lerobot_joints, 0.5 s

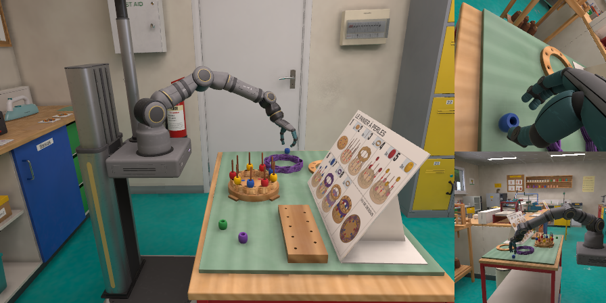R joints -43 60 -31 63 -11 47 76, 618 174 60, 0 0 -100, 77 -64 0, 35, tips 13 16 105, 20 64 106, 5 63 106. Torso joints 530. Base. Camera 438 -1157 495, -7 94 -33, 100 6 -3
{"j1.pos": -43.1, "j2.pos": 59.8, "j3.pos": -30.6, "j4.pos": 63.3, "j5.pos": -11.4, "j6.pos": 47.1, "j7.pos": 76.3, "grip.pos": 44, "thumb_x.pos": 12.9, "thumb_y.pos": 15.6, "thumb_z.pos": 104.7, "index_x.pos": 20.1, "index_y.pos": 63.8, "index_z.pos": 105.7, "middle_x.pos": 5.0, "middle_y.pos": 63.5, "middle_z.pos": 105.5, "t1.pos": 530.0, "forward.pos": 0.0, "left.pos": 0.0, "turn_left.pos": 0.0}

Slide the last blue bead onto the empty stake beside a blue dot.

{"j1.pos": -43.1, "j2.pos": 63.3, "j3.pos": -30.5, "j4.pos": 63.4, "j5.pos": -11.3, "j6.pos": 44.2, "j7.pos": 78.4, "grip.pos": 44, "thumb_x.pos": 12.2, "thumb_y.pos": 16.1, "thumb_z.pos": 104.8, "index_x.pos": 20.1, "index_y.pos": 63.9, "index_z.pos": 105.7, "middle_x.pos": 5.0, "middle_y.pos": 63.5, "middle_z.pos": 105.5, "t1.pos": 530.0, "forward.pos": 0.1, "left.pos": 0.2, "turn_left.pos": 0.0}
